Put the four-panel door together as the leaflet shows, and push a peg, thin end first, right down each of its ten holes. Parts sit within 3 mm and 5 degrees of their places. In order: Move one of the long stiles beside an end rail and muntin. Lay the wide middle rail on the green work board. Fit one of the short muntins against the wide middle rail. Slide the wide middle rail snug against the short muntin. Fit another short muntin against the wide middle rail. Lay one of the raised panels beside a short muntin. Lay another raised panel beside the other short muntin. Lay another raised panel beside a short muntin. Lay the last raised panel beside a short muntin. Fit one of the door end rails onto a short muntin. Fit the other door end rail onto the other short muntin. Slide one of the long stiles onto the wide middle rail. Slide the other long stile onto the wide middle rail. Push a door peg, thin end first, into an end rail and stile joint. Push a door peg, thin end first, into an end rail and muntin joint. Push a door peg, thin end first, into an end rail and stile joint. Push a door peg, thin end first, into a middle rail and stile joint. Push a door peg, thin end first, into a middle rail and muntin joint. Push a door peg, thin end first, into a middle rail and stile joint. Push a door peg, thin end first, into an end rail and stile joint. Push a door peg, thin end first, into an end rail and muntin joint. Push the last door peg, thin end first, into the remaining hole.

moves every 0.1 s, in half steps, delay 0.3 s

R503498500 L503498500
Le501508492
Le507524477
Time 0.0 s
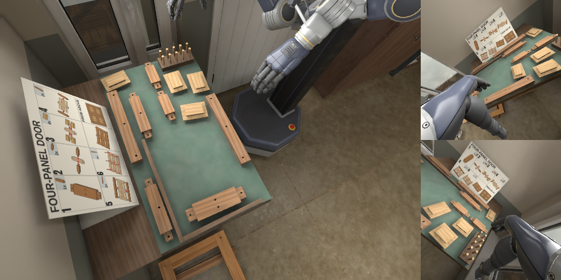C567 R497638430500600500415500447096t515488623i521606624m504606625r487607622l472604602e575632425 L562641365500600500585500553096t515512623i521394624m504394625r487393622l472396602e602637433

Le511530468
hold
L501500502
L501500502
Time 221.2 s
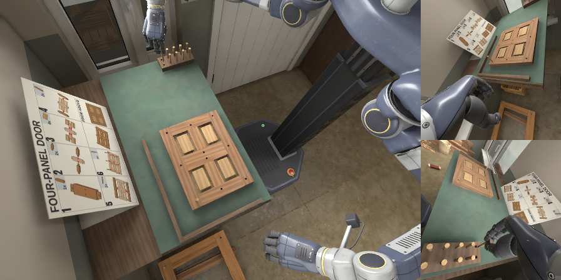C567 R471674419500600501489501401000t515541625i524555626m506554626r490540562l479540556e540641469 L566671244500600500594500465045t514483625i521422626m504423626r487422622l472420609e664623253

R543490407500506500500
R542492405500506500500
R542494405498506501500e474498474
R543496407497506500500e472496471
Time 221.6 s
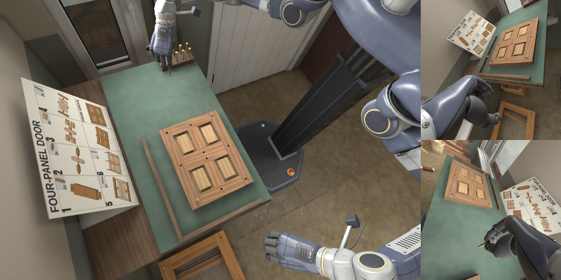C567 R480671398500600500484500401000t515541625i524555626m506555625r490541561l479540555e539643468 L566671244500600500594500465045t514483625i521422626m504423626r487422622l472420609e664623253

R543498407499506498500e467494465
R543498407500506500500e464494457
R543498407498506501500e461492452
R543498407498508501500
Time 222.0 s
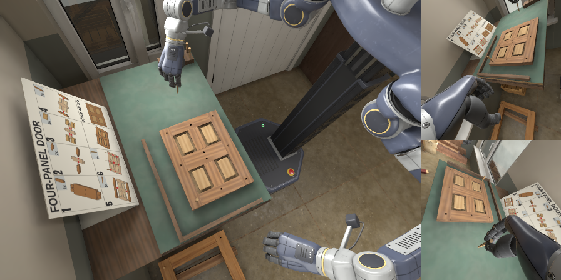C567 R489670376500600500480500402000t515541625i524555626m506555625r490541561l479540555e533643462 L566671244500600500594500465045t514483625i521422626m504423626r487422622l472420609e664623253

R543498407500506500500
R542498405500506500500
R540500406498506501500e465486423
R542500408498506501500e469484420
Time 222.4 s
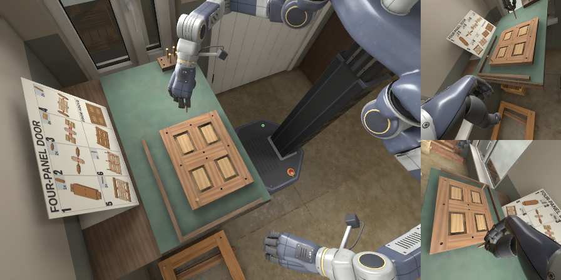C567 R498670355500600500475500403000t515541625i524555626m506555625r490541561l479540555e524641451 L566671244500600500594500465045t514483625i521422626m504423626r487422622l472420609e664623253

R545502408498506501500e476490412
R543504407498506501500e482492410
R542506408500508500500e488490405
R542508408499508498500e495490404
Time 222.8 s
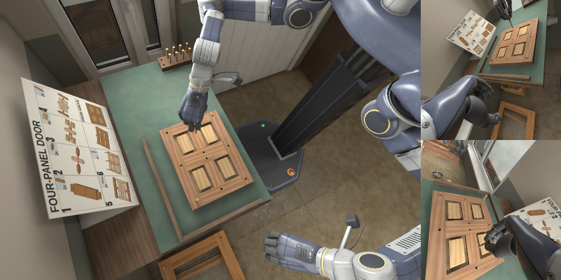C567 R507670333500600501471501404000t515541625i524555626m506555625r490541561l479540555e516638434 L566671244500600500594500465045t514483625i521422626m504423626r487422622l472420609e664623253

R542508408497506500500e502490406
R543506410498506501500
R543506410498506501500
R536508420498506501500
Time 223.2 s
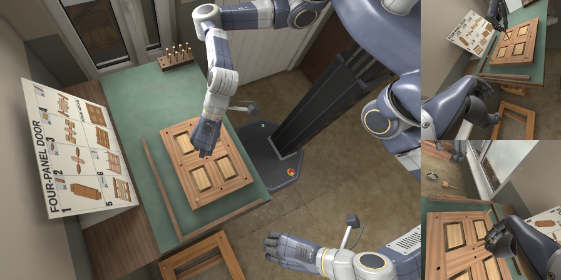C567 R515671314500600501466501406000t515541625i524555626m506555625r490541561l479540555e513636412 L566671243500600500594500465045t514483625i521422626m504423626r487422622l472420609e664623253

R528512439
R518510465498502501500
R507504489
hold
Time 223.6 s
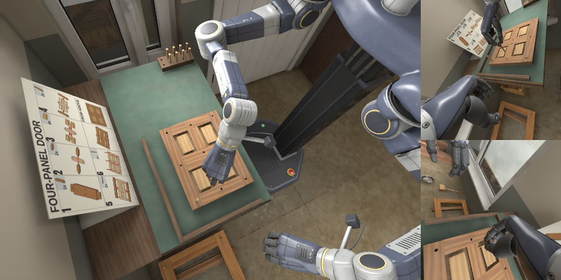C567 R525674291500600501461501408000t515541625i524555626m506555625r490541561l479540555e517634392 L566671243500600500594500465045t514483625i521422626m504423626r487422622l472420609e664623253

hold
hold
hold
hold
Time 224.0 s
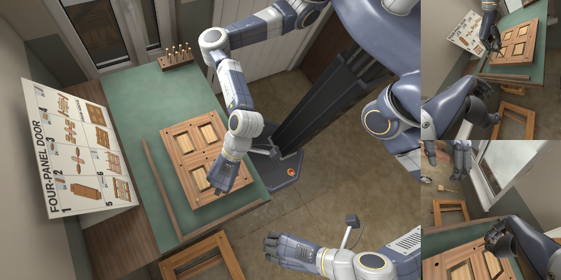C567 R527675286500600500460500408000t515541625i524555626m506555625r490541561l479540555e519635387 L566671244500600500594500465045t514483625i521422626m504423626r487422622l472420609e664623253

hold
hold
R501498504t500505499i500498499m500498499r500500499l501499500
hold
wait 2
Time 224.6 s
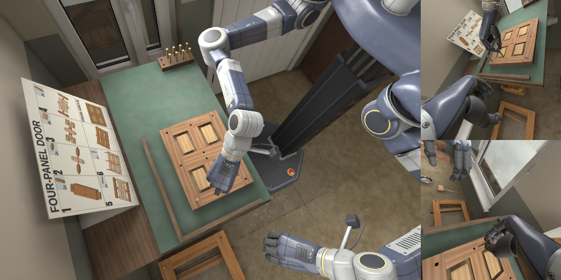C567 R527675286500600500460500408000t515541625i524555626m506555625r490541561l479540555e519635387 L566671243500600500594500465045t514483625i521422626m504423626r487422622l472420609e664623253

Ri499497499l501499500
Ri499498499m500499499
hold
hold
hold
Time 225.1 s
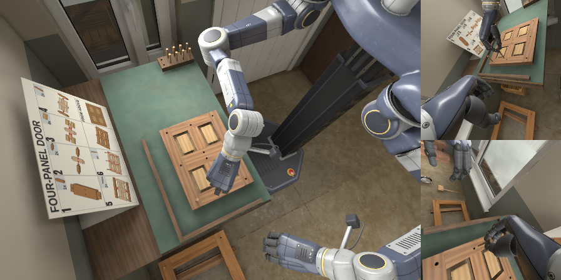C567 R527675286500600500460500408000t515541625i525556626m506555625r491541561l480539555e519635387 L566671243500600500594500465045t514483625i521422626m504423626r487422622l472420609e664623253

R508504507e498496501
R514508512
R510508510
R504510505
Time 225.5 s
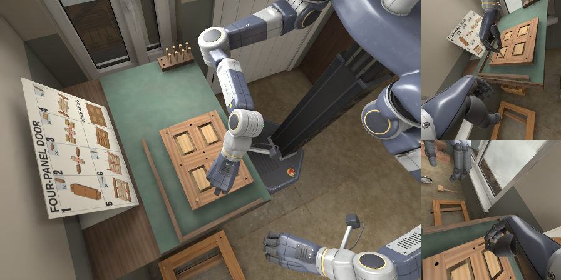C567 R527675286500600500460500408000t515542625i524556626m506556625r491541561l480539555e519635387 L566671243500600500594500465045t514483625i521422626m504423626r487422622l472420609e664623253

R502512503
R502516503
R500522503499500498500
R497526502499500496500
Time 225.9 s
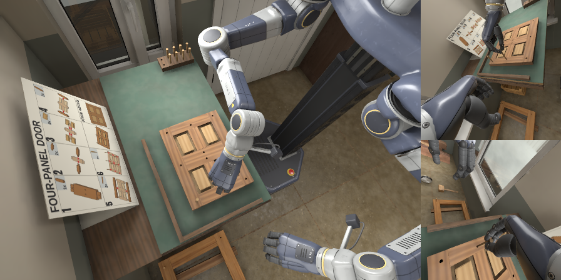C567 R529677288500600500460500408000t515542625i524556626m506556625r491541561l480539555e519635388 L566671244500600500594500465045t514483625i521422626m504423626r487422622l472420609e664623253

R498522504
R501516504
R502508503
hold
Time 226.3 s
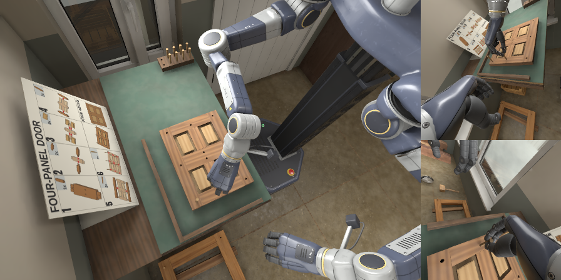C567 R529683288502600500460501408000t515542625i524556626m506556625r491541561l480539555e519638389 L566671243500600500594500465045t514483625i521422626m504423626r487422622l472420609e664623253

hold
Rt500502500i500499500m500499500
Rt501500500i500499500m500500501
Rt500499500i500502500m500502500
Rt500497500i500503500m500503500
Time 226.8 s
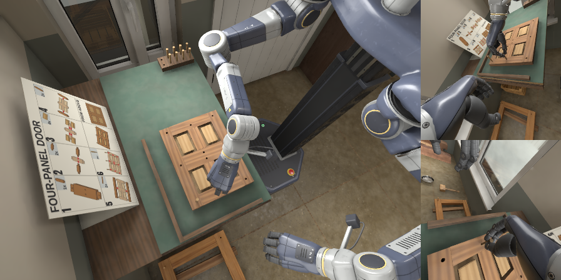C567 R529684288502600500460500408000t515541625i525557626m506556625r491541561l480539555e519640389 L566671243500600500594500465045t514483625i521422626m504423626r487422622l472420609e664623253

Rt500496500i500504500m500505500
Rt500490500i500508500m500509500r500500501l500500501
Rt500490499i499507499r500500502l499500503
Ri499504499m500503499r500500504
Rm501500500r499500503l500500503
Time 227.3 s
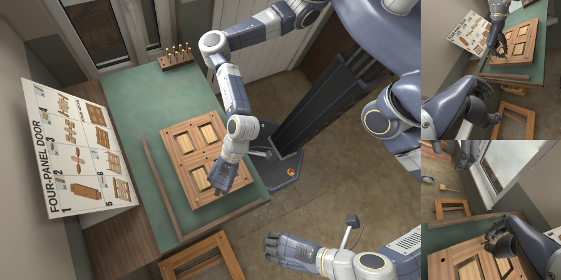C567 R529685288502600500460501408005t515539625i525559626m506559626r491541561l480539555e519640389 L566671243500600500594500465045t514483625i521422626m504423626r487422622l472420609e664623253

Ri500499500
R500494503r500500502
R500488503
R501478502r500500501
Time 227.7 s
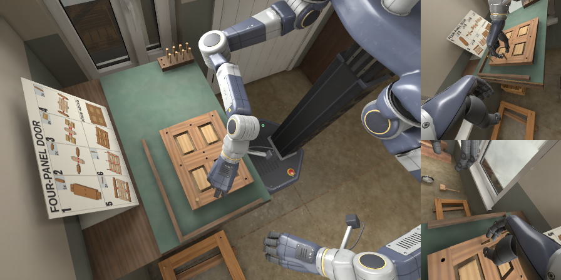C567 R529685288502600500460501408021t515529624i524565625m506565625r490540564l479538559e519640389 L566671243500600500594500465045t514483625i521422626m504423626r487422622l472420609e664623253

R501466502
R493464521498498501500e488480514
R481468553500496500500e479486547
R470474581500496500500e477500574
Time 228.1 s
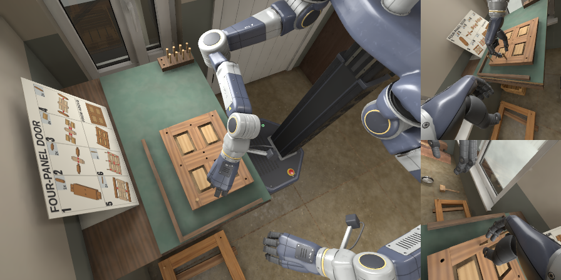C567 R529682288502600500460500408020t515529624i524565625m507565625r490540566l479538559e519639389 L566671243500600500594500465045t514483625i521422626m504423626r487422622l472420609e664623253

R465482597500494500500e481506592
R463488601500492500500e487508600
R463490601500494500500e496510598
R464490600502494499500e503508597
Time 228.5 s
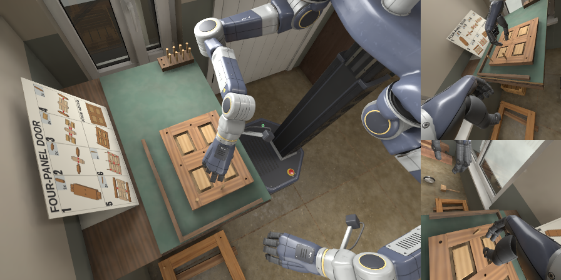C567 R525675298501600499462500407020t515529624i524565625m507565625r490540566l479539559e515636399 L566671243500600500594500465045t514483625i521422626m504423626r487422622l472420609e664623253

R463490601502492499500e510506597
R463492601500492500500e519508595
R463496601500494500500e526508594
R460498601502494499500
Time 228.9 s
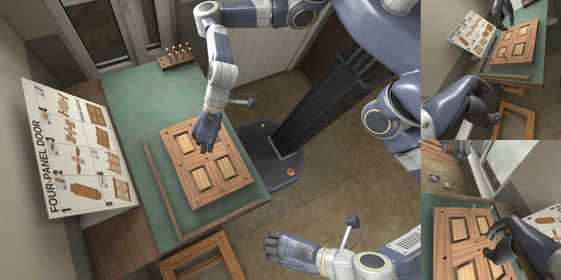C567 R516673320501600499467500406020t515529624i524565625m507565625r490540566l479539559e514638422 L566671244500600500594500465045t514483625i521422626m504423626r487422622l472420609e664623253

R460500601502494499500
R463498601501494502500
R463500601501492502500e545506569
R462500600502492499500e544502562
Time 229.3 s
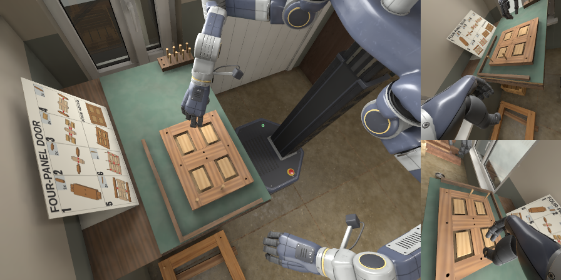C567 R507672345501600499473500404020t515529624i524565625m507565625r490540566l479539559e520640443 L566671244500600500594500465045t514483625i521422626m504423626r487422622l472420609e664623253

R463500601502494499500e544504552
R463500601500494500500e543508545
R462500600500492500500e538504538
R462502600501492502500e533500532
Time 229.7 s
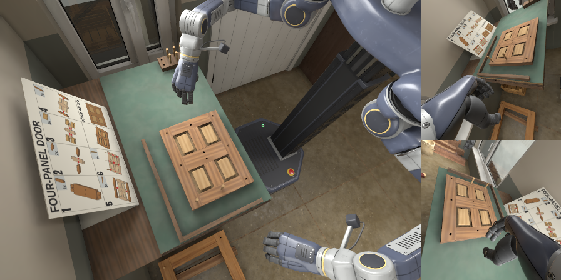C567 R498672367501600500478500402020t515529624i524565625m507565625r490540566l479539559e531643459 L566671244500600500594500465045t514483625i521422626m504423626r487422622l472420609e664623253

R462506600501494502500e530496528
R464508600500494500500
R463508601500494500500
R462508600503494500500
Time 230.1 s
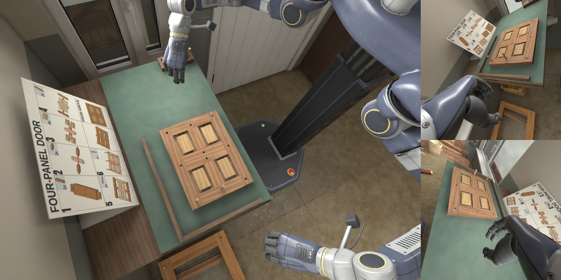C567 R489672389500600499483499401020t515529624i524565625m507565625r490540566l479539559e540644468 L566671244500600500594500465045t514483625i521422626m504423626r487422622l472420609e664623253

R463508598503494500500e506486511
R469514586501494502500e502486509
R479522563501494502500
R487526536
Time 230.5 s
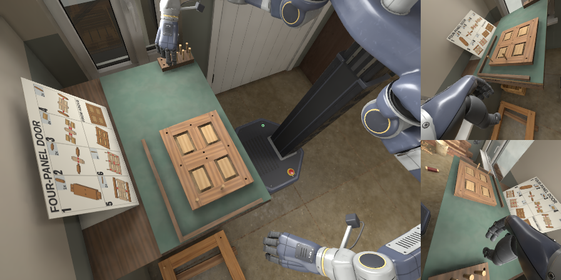C567 R481674412500600500488500401020t515529624i524565625m507565625r490540566l479539559e546644472 L566671244500600500594500465045t514483625i521422626m504423626r487422622l472420609e664623253

R496528514
R501526502
R502524499
R501516502
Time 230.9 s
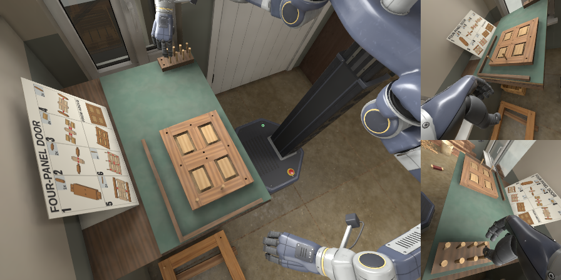C567 R476679424500600500491500400020t515529624i524565625m507565625r490540566l479539559e546643473 L566671244500600500594500465045t514483625i521422626m504423626r487422622l472420609e664623253

R503508500
hold
hold
hold
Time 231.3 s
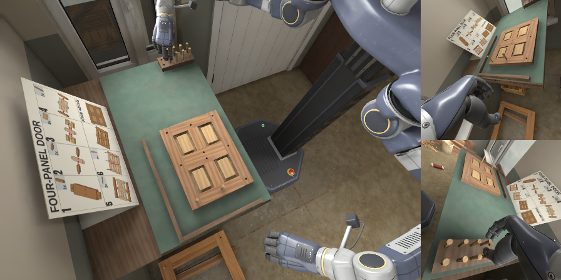C567 R476684424500600500491500400020t515529624i524565625m507565625r490540566l479539559e547646473 L566671244500600500594500465045t514483625i521422626m504423626r487422622l472420609e664623253

hold
hold
R502498499
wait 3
Rt500504500i500496500m500495500
hold
Rt500504500i500496500m500495500
Rt500504500i500495500m500495500
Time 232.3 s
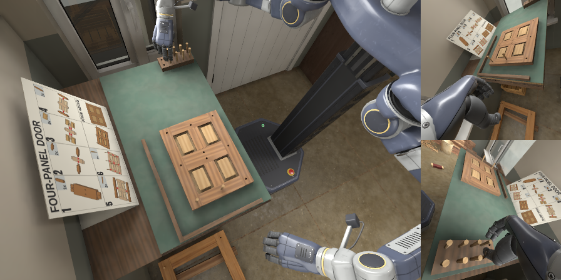C567 R476684423500600500491500400020t515529624i524565625m507565625r490540566l479539559e547646473 L566671244500600500594500465045t514483625i521422626m504423626r487422622l472420609e664623253

Rt500504500m500495500
Rt500504500i500495500m500494500
Rt500504500i500495500m500494500
Rt500504500i500495500
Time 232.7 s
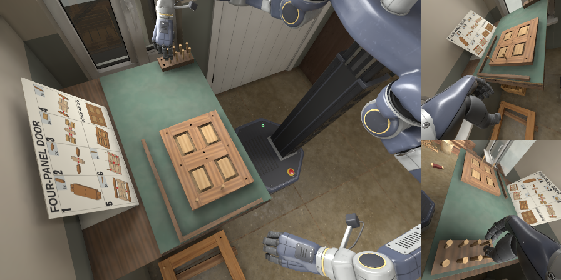C567 R476684423500600500491500400009t515534624i524559625m507558626r490540566l479539559e547646473 L566671244500600500594500465045t514483625i521422626m504423626r487422622l472420609e664623253

Rt500501499i499499499m500499499
Rt500504498i499498499m499498498r500500499l500501499
R501486502i499499499r500500497l500501498
R501462502t500505499i500497499l500500498
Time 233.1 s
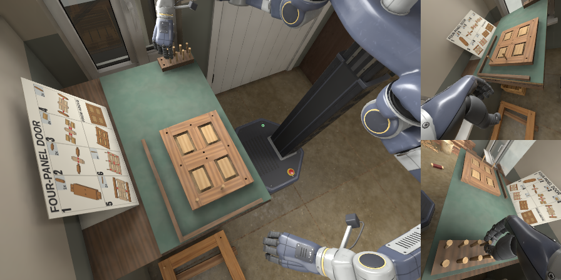C567 R476684423500600500491500400001t515537625i524554626m507552626r490540566l479539559e547646473 L566671244500600500594500465045t514483625i521422626m504423626r487422622l472420609e664623253

R512450486m500498500r500500497l500500497e496476508
R528452458500502500500e501484507
R540464435499506498500e502498503
R549478417500506500500t501504499i499497499r500501499l500501499e503504500
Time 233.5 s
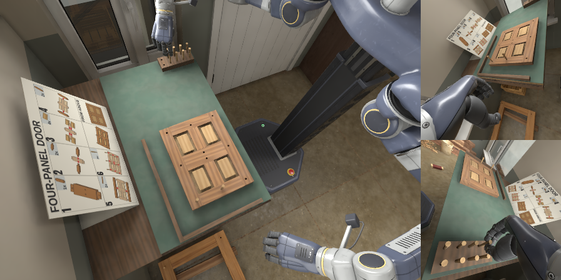C567 R477679423500600500491500400001t515538624i524555625m506552625r490540563l479539557e546645473 L566671244500600500594500465045t514483625i521422626m504423626r487422622l472420609e664623253

R553488409500506500500e499508496
R555490408499508498500e493510491
R556488407497508500500e487506487
R556488407498506501500e479502483
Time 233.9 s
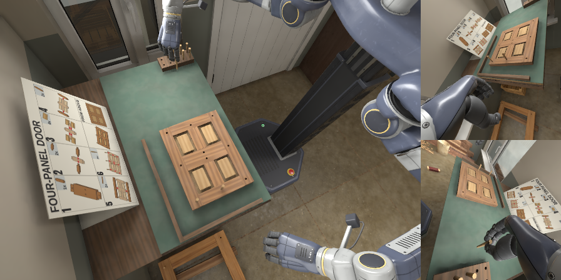C567 R486672407500600501487501401000t515538624i524555625m506551625r490541561l478540555e547643474 L566671244500600500594500465045t514483625i521422626m504423626r487422622l472420609e664623253

R556492410500506500500e470498478
R555496408500506500500e463496473
R555498408500506500500e457498462
R556498410499508498500e453496453
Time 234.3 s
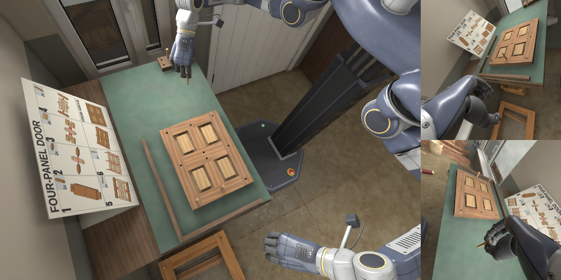C567 R496670389500600500482500402000t515538624i524555625m506551625r490541561l478540555e544644471 L566671244500600500594500465045t514483625i521422626m504423626r487422622l472420609e664623253

R556498410497508500500i498496499e450492447
R555498408498506501500e446490438
R556500407500506500500e443490425
R555500408500508500500e446490416
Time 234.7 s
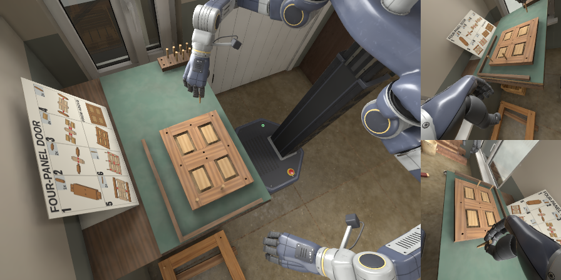C567 R508670368500600501477501403000t515538624i524555625m506551625r490541561l478540555e534643463 L566671244500600500594500465045t514483625i521422626m504423626r487422622l472420609e664623253

R556500410498508501500e452490408
R556500410498506501500e459490397
R555502408497506500500e468492392
R555506408497508500500
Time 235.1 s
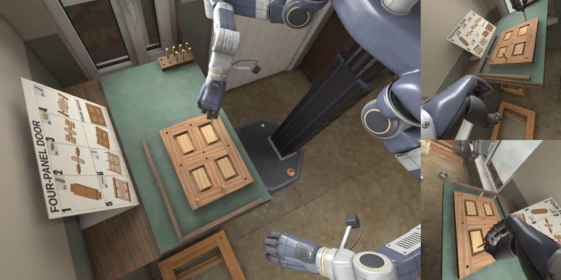C567 R521670344500600501472501404000t515538624i523555626m506551625r490541561l478540555e522640447 L566671244500600500594500465045t514483625i521422626m504423626r487422622l472420609e664623253

R554508411500508500500
R554508411500506500500
R554508411498506501500m500501500e508492389
R554508411498506501500e516488392
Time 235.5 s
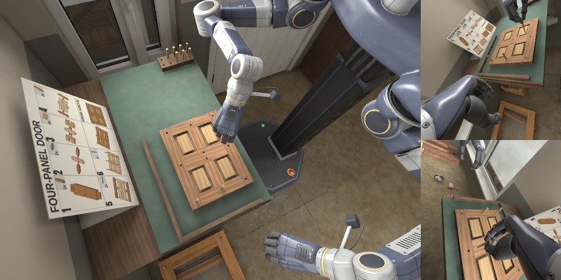C567 R534671323500600500467500406000t515538624i523555626m506551625r490541561l478540555e514638423 L566671243500600500594500465045t514483625i521422626m504423626r487422622l472420609e664623253

R549510420497506500500e523494407
R538512439497504500500e522500434
R524512466498502501500
R508504488498502501500
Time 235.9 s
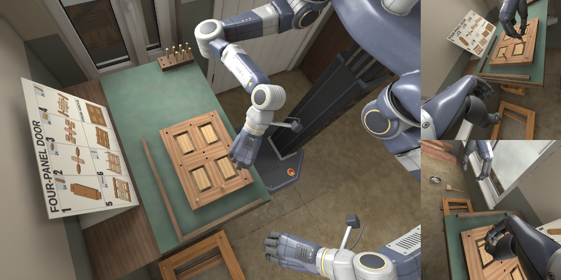C567 R545673302500600501462501407000t515538624i523555626m506551625r490541561l478540555e516636397 L566671243500600500594500465045t514483625i521422626m504423626r487422622l472420609e664623253

R501500502
hold
hold
hold
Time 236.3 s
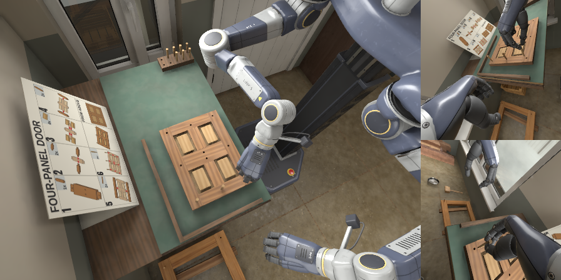C567 R549675295500600500460500408000t515538624i523555626m506551625r490541561l478540555e519636387 L566671243500600500594500465045t514483625i521422626m504423626r487422622l472420609e664623253

hold
hold
R499498506
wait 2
R501500502
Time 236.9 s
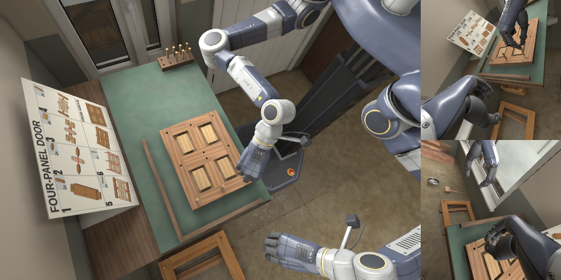C567 R549675295500600500460500408000t515538624i523555626m506551625r490541561l478540555e519636387 L566671243500600500594500465045t514483625i521422626m504423626r487422622l472420609e664623253

Rl501499500
Ri500497499
hold
Rt501503499
Rm500499500l501499500
hold
